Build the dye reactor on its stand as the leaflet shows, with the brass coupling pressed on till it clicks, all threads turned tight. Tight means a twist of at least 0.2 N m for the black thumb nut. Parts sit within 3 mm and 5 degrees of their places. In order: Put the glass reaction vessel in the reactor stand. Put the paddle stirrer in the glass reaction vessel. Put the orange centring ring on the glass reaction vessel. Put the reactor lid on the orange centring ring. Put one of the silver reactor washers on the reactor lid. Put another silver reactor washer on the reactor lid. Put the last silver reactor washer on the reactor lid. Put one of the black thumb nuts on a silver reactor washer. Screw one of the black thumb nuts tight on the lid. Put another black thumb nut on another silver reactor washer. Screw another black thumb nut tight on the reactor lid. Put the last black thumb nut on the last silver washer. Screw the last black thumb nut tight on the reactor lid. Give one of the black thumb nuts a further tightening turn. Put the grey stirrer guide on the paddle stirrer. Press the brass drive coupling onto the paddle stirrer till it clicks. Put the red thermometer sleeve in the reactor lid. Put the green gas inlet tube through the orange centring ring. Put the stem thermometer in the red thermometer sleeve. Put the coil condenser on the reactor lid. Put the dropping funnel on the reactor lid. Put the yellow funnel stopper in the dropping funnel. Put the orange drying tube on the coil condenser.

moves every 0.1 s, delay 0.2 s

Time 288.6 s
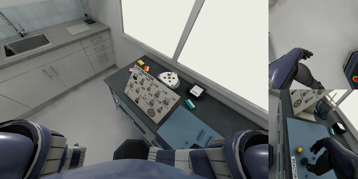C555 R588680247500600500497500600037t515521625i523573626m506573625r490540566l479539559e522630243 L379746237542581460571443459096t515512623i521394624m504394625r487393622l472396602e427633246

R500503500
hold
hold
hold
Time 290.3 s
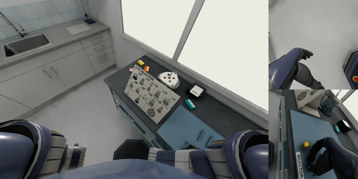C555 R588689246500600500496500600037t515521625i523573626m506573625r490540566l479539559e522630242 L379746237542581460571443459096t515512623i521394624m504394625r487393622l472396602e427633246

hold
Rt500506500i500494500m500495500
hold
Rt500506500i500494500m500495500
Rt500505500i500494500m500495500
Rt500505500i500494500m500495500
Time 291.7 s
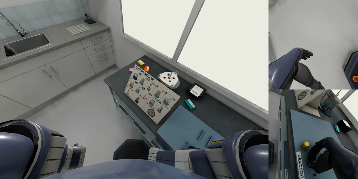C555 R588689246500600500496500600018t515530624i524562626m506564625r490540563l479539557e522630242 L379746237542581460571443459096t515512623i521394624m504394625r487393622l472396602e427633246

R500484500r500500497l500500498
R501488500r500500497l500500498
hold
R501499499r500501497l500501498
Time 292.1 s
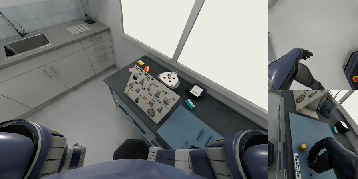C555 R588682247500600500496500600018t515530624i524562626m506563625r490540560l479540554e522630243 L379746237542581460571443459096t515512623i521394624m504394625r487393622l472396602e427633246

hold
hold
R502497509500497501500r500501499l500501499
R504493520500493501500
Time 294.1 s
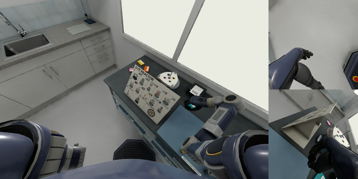C555 R593655321499600499420500560018t515530624i524562626m506563625r490542556l478542551e572629258 L379746237542581460571443459096t515512623i521394624m504394625r487393622l472396602e426633245

R479482545501484500500
R479482544501484500500
R479482544501484500500
R479483543501484501500
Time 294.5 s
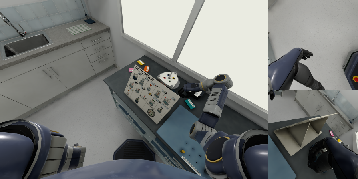C555 R584647344499600499406499535018t515530624i524562626m506563625r490542556l478542551e580619275 L379746237542581460571443459096t515512623i521394624m504394625r487393622l472396602e426633245

R481488538501485501500
R485494530501486500500
R492503517501490500500
R497509506501494500500
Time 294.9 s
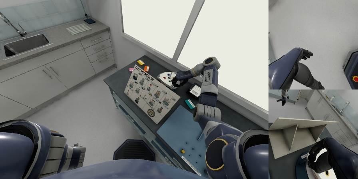C556 R577642360498600499401498514018t515530624i524562626m506563625r490542556l478542551e581605292 L379746236542581460571443459096t515512623i521394624m504394625r487393622l472396602e426633245

R500507500501497500500
hold
hold
hold
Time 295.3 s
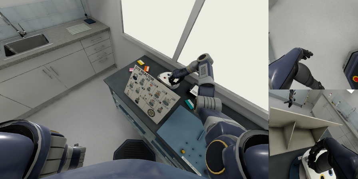C556 R575644363498600499400498506018t515530624i524562626m506563625r490542556l478542551e581602294 L379746236542581460571443459096t515512623i521394624m504394625r487393622l472396602e426633245

hold
hold
R499499498
hold
R500499498
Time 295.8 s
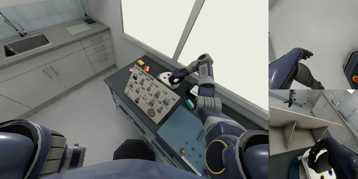C556 R575644363498600500400498506018t515530624i524562626m506563625r490542556l478542551e581603294 L379746236542581460571443459096t515512623i521394624m504394625r487393622l472396602e426633245

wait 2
R500500499
R500501499499500500500
R501501499
R501501499
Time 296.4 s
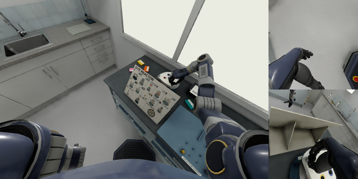C556 R575645363498600499400498506018t515530624i524562626m506563625r490542556l478542551e581603294 L379746236542581460571443459096t515512623i521394624m504394625r487393622l472396602e426633245

hold
R499500499
hold
R499500499
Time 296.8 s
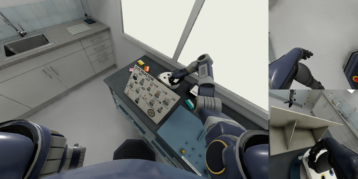C556 R575645363498600499400498506018t515530624i524562626m506563625r490542556l478542551e581602294 L379746236542581460571443459096t515512623i521394624m504394625r487393622l472396602e426633245

R499500498
hold
R500499498
R501499498
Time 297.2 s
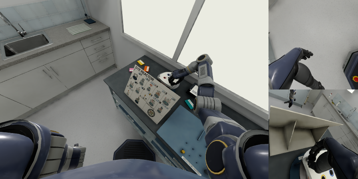C556 R575645363498600499400498506018t515530624i524562626m506563625r490542556l478542551e581603294 L379746236542581460571443459096t515512623i521394624m504394625r487393622l472396602e426633245

hold
R501500499
Rt503517495r500501500
R501500500
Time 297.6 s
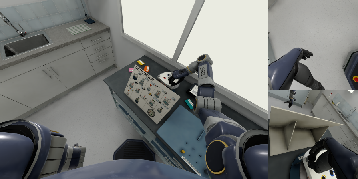C556 R575645363498600499400498506018t515530624i524562626m506563625r490542556l478542551e581603294 L379746236542581460571443459096t515512623i521394624m504394625r487393622l472396602e426633245

R500500499
hold
R500501498
R500502499
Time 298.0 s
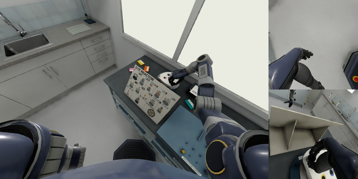C556 R575646363498600499400498506018t515530624i524562626m506563625r490543556l478542551e581603294 L379746236542581460571443459096t515512623i521394624m504394625r487393622l472396602e426633245

hold
hold
hold
hold
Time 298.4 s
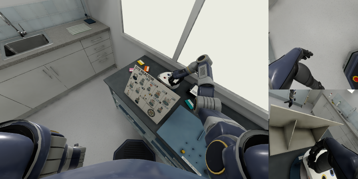C556 R575646363498600499400498506018t515530624i523562626m506563625r490543556l478542551e581603294 L379746236542581460571443459096t515512623i521394624m504394625r487393622l472396602e426633245

R500503498
R500507498
R500507498
R500505498
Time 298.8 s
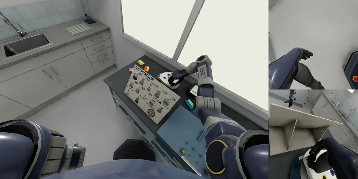C556 R575648363498600499400498506018t515530624i523562626m506563625r490543556l478542551e580603294 L379746236542581460571443459096t515512623i521394624m504394625r487393622l472396602e426633245

hold
hold
hold
R500499499501500499500
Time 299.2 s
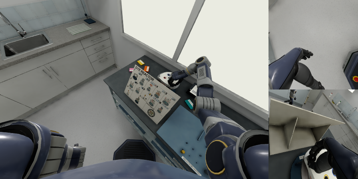C556 R575649363498600499400498506018t515530624i523562626m506563625r490543556l478542551e580603294 L379746236542581460571443459096t515512623i521394624m504394625r487393622l472396602e426633245

R500498499501500498500
hold
hold
R500499499500522500500
R500499499500544500500t502518494i498489496
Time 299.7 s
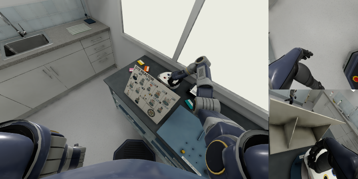C556 R575649363500600500400500506018t515530624i523562626m506563625r490543556l478542551e580604294 L379746236542581460571443459096t515512623i521394624m504394625r487393622l472396602e426633245

R500498498501553500500
R500499499501554500500
R501499499500555500500t503519494
R501499499500555500500t503520494i498488496m500491496
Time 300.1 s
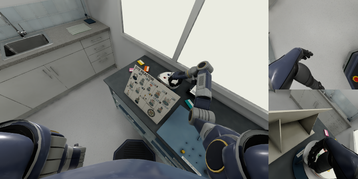C556 R575649363500600500423500564017t514530624i523562625m506563625r490543556l478542551e573621278 L379746236542581460571443459096t515512623i521394624m504394625r487393622l472396602e426633245

R501499499500555500500
R501499499500555500500
R501499499500555500500t503519494
R501499499500555499500t503518494m500492497
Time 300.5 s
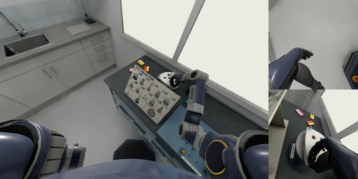C556 R575649363499600500495500600017t515531624i523563626m506563625r490543556l478542551e562629268 L379746236542581460571443459096t515512623i521394624m504394625r487393622l472396602e427633245

R501499499500555499500t502516495i499489496
R501499498500556500500m500493497
R501499498500556500500t502515495e491485533
R501499499500555499500
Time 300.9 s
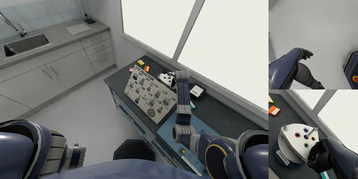C556 R575649363500600500570500571017t515530624i524562625m506563625r490543556l478542551e556628273 L379746236542581460571443459096t515512623i521394624m504394625r487393622l472396602e427633245

R502499498500555499500t502516495
R501498498500555500500t502520493i497488496m500492497
R501498498500554501500t503525491i497486495m500490496
R501499498500552500500t503526491
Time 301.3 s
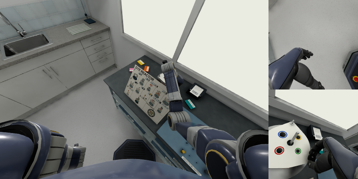C556 R575649363500600501600500496018t515530624i524562625m506563624r490543556l478542551e551617290 L379746236542581460571443459096t515512623i521394624m504394625r487393622l472396602e427633245

R501498498500535500500
R500498498500513500500t503525491
Rt503522493i498487496m499491497
R501499497500500500500t503519494i498489497m500492497
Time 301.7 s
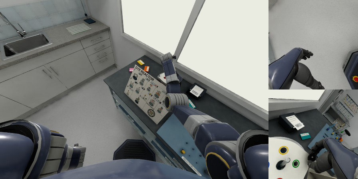C556 R575649363500600500579500439017t515530624i524562625m506563625r490543556l478542551e548604302 L379746236542581460571443459096t515512623i521394624m504394625r487393622l472396602e426633244

Rt502516495i498491497m500494497
R500499498500499500500t500507498i499496499m500498499
R500499498500496500500t499500500i500501500m500501500
R501499498500480501500t499498500i500502500m500502500
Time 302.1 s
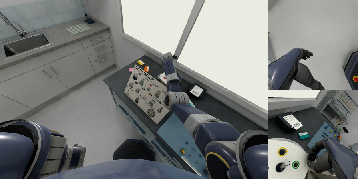C556 R575649363501600500579500438018t516530624i524562626m507563625r490543556l478542551e548604302 L379746236542581460571443459096t515512623i521394624m504394625r487393622l472396602e427633245

R501499498500461501500t499498500i500503500m500503500
R501499498500450500500t500497500i500503500m500504500
R500500498500446500500m500502500
R500501499500445500500
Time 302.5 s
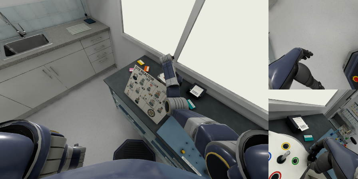C556 R575649363500600500596500474024t515527625i524565626m506566625r490543556l478542551e550616291 L379746236542581460571443459096t515512623i521394624m504394625r487393622l472396602e427633245

R501500499500445500500r500500503l500499503
R501500499501445500500i500501499r500500504e516519463
R500500499501445500500r500499503l501497504
R501500499500446500500t500501500i500501500m500501501r500498506l501499504
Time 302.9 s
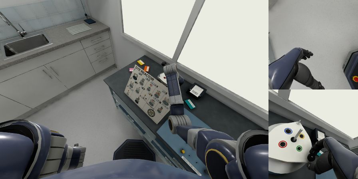C555 R575649363500600499584501554027t515525625i524567626m506567625r490543558l478541553e556627274 L379746236542581460571443459096t515512623i521394624m504394625r487393622l472396602e427633245

R501499499500446501500m500501500l501499504
R501499499501445501500r500499504
R502499500501445501500r500500502l500500502
R502500500500445501500
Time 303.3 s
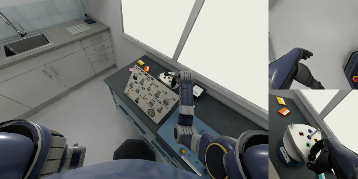C555 R575649363500600499518501598027t516526625i524568626m506568625r490541564l479539558e562629268 L379746237542581460571443459096t515512623i521394624m504394625r487393622l472396602e427633245

R502499500500445501500r500499501
R501499499500445501500
R501499499500445501500
R501499499500446501500
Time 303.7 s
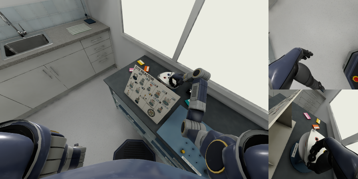C555 R575649363501600500439501580027t516526625i524568626m506568625r490540566l478539559e573621278 L379746237542581460571443459096t515512623i521394624m504394625r487393622l472396602e426633245

R501498499499448501500
R500498499500462501500
R500497499500483501500
hold
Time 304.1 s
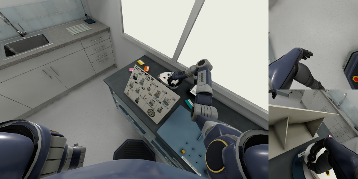C556 R575649363500600500401500514027t516526625i524568626m506568625r490540566l478539559e580605293 L379746236542581460571443459096t515512623i521394624m504394625r487393622l472396602e426633245

R500499498
Rt499502500i500498500
Rt499506500i500494500m500496501
hold
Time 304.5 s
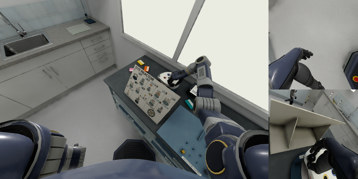C555 R575649363500600500400500506027t516526625i524568626m506568625r490540566l478539559e580604294 L379746236542581460571443459096t515512623i521394624m504394625r487393622l472396602e427633245

R500500500500501500500m500495500
R500500499500502500500t501507498i499496499m500497498
R500500499500515500500t502517494i498492497m499493496r500501498l501500498
R500500499500535500500t502519493i498491497m499493496r500500497
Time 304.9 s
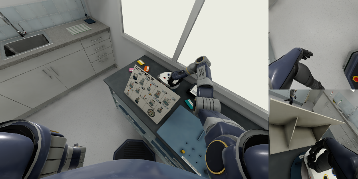C556 R575649363500600499400500507020t515529625i524564626m507565626r490540566l478539559e580604294 L379746236542581460571443459096t515512623i521394624m504394625r487393622l472396602e427633245

R500499499501549500500t502517495i499493498m500494498r500500497l501501497
R500499499501554500500t502523492i498489496m500491497r500500497
R500499499500554500500t503526490i498487495m500489496r500500497l500500498
R500499499500554500500t503527490i498485495m499487495r500500497l500500498
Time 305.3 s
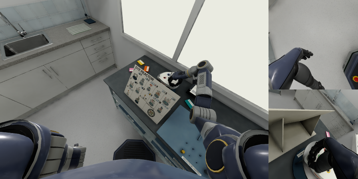C555 R575649363500600500425500567017t515531624i524563625m506565625r490540562l479540556e574620279 L379746237542581460571443459096t515512623i521394624m504394625r487393622l472396602e426633245

R500499500500555500500t503525490i498486495r500500497l500500498
R500499500500555500500m500488495l500501498
R500499499500555500500t503523491i497488496m500490496r500501497l500501498
R501499499500555499500t503521493i497489497m500491497l500501498
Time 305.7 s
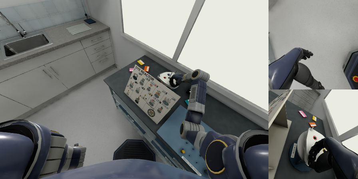C555 R575649363499600500488500599017t514532624i525563625m506564625r490540559l479540554e563629268 L379746237542581460571443459096t515512623i521394624m504394625r487393622l472396602e427633245

R501499499500555499500t503519494l500501498
R501499499500555500500i498489497m500491497r500501499
R502500499500555500500t502516495i499490497m500492497e492486531
R502500499499555500500t502514496i499492498m500494498r499501499
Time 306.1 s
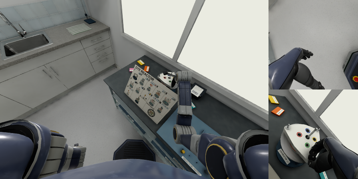C556 R575649363500600500565500576017t515532624i524563626m506565625r490541557l478541551e557628272 L379746236542581460571443459096t515512623i521394624m504394625r487393622l472396602e427633245

R502499498499555500500t502511497i499493498m500495498r499501499
R502499498500555500500t501510497i498494498m500496498r500502499
R502500499500555499500t501508498i498495499m500497499
R501499498500554500500m500498500r500501500
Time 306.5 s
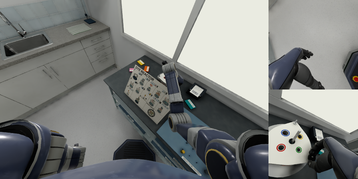C556 R575649363500600500600500504018t515531625i525563626m506564625r490542556l478542551e552618289 L379746236542581460571443459096t515512623i521394624m504394625r487393622l472396602e427633245

R501499498500542500500t501513496i499495498m500497499r500500501
R501500498499521500500t501514496i499493498m500496498
Rt501512497i499494498
R501499497t502514496i499493498m500495498
